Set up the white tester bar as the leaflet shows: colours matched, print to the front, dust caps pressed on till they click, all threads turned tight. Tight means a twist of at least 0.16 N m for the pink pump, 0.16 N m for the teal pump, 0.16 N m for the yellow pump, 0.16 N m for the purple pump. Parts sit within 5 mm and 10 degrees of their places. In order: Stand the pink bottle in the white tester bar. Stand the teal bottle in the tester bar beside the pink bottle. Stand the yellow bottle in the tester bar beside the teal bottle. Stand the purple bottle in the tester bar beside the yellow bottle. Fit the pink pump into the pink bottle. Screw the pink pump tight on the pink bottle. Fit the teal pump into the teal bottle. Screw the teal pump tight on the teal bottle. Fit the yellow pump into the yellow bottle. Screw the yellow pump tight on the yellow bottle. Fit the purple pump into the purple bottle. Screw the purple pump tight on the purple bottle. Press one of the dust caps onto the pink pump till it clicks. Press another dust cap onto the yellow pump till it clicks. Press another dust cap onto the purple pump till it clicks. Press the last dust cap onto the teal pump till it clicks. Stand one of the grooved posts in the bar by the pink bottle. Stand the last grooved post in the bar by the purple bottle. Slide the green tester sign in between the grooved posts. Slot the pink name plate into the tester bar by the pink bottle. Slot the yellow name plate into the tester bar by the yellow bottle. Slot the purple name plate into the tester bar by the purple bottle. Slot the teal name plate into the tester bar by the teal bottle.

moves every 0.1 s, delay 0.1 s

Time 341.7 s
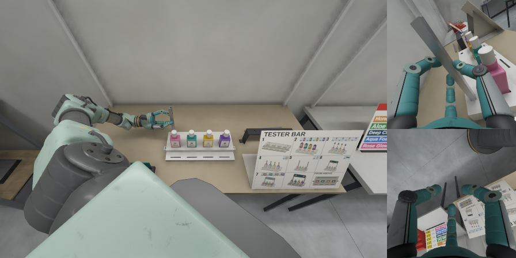C550 R639574222500600500454500589044t500470647i526515646m474516647e628544159 L470633376600500503503501400026t500511648i522484647m479485647e403576333 E538550

Lt500505499i506497500
Lt500505499i507496500m494497500
L500498499t500505498i508497500m493497500
Lt500507500i508497500m492497500
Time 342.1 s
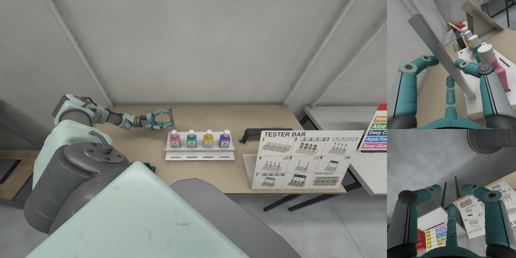C550 R639574222500600500454500589044t500470647i526515646m474516647e628544158 L470634375600501503503500400041t500517647i529481647m473481647e403577333 E538550

Lt500510501i506499500m492498500
hold
hold
Lt500501500
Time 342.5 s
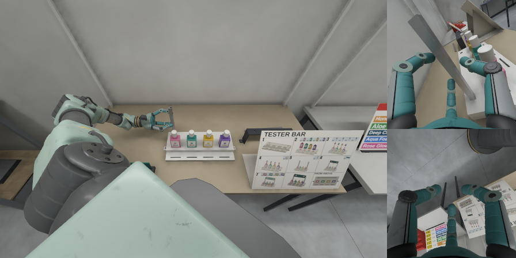C550 R639574222500600500454500589044t500470647i526515646m474516647e628544158 L470633376600501503503500400057t500526647i536478647m464479647e403577333 E538550

hold
hold
hold
hold
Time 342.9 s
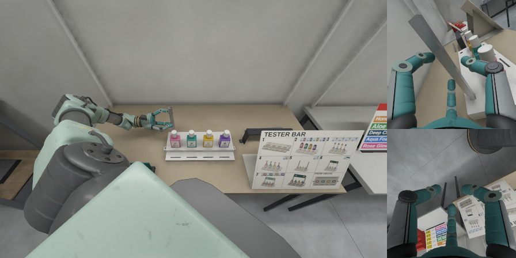C550 R639574222500600500454500589044t500470647i526515646m474516647e628544158 L470633376600501503503500400060t500528647i537478647m463478647e403576333 E538550

L493499499
L487498499
L478498498
L475495498500501500500
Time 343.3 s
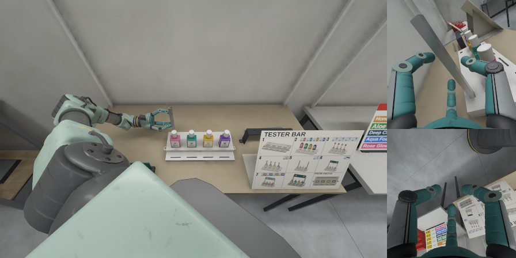C550 R639574222500600500454500589044t500470647i526515646m474516647e628544158 L468633376600501503503500400060t500528647i537478647m463478647e402576332 E538550

L481485499500505504500
L491472500501511508500
L499458501502519514500
L501452501503525519500
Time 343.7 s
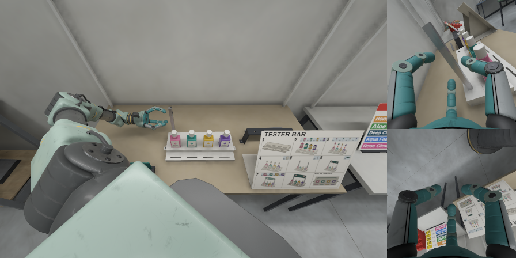C550 R639574222500600500454500589044t500470647i526515646m474516647e628544158 L461629375600505497497501400060t500528647i537478647m463479647e400572332 E538550

L502451501505529522500
L501454501507530523500
L501458501510530522500
L501460501512530522500
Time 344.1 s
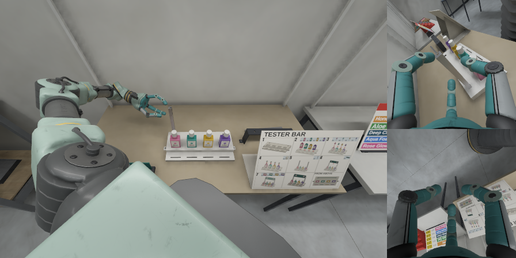C550 R639574222500600500454500589044t500470647i526515646m474516647e628544158 L461613375589531465463501407060t500528647i537478647m463479647e400562334 E538550

L502461501514531520500
L503462500515531519500e528480523
L504462499517531517500e526476520
L504462498519531515500e524472516
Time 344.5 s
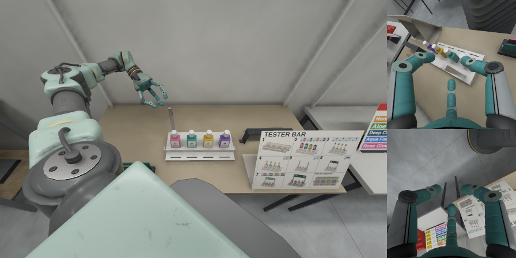C550 R639574222500600500454500589044t500470647i526515646m474516647e628544158 L461601375563556446434501425060t500528647i537478647m463479647e407556340 E538550

L504462497520531513500e521470513
L503463497521531511500
L502463497522531509500
L502463496523531507500
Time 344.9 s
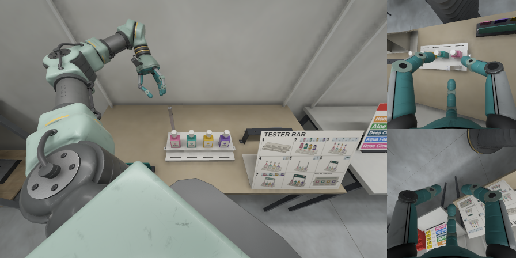C550 R639574221500600500454500589044t500470647i526515646m474516647e627544158 L461587375525581446408501460060t500528647i537478647m463479647e413546344 E538550

L501465495522528505500e502470497
L500469494520525503500e498473494
L498474489516521501500e492478490
L496480484514519500500
